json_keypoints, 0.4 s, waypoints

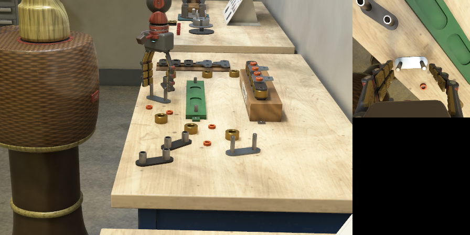R 395 91 57, 0 0 -100, 89 -45 0, 89. Base. Camera 891 -1743 623, -22 92 -34, 97 23 1
{"arm": {"points": [395.0, 91.3, 176.7, 346.2, 115.6, 56.7, 443.4, 66.6, 56.7]}, "base": [0.0, 0.0, 0.000]}

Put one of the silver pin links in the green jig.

{"arm": {"points": [394.3, 90.1, 158.7, 357.0, 109.6, 38.7, 432.0, 71.8, 38.7]}, "base": [-0.1, 0.2, 0.000]}
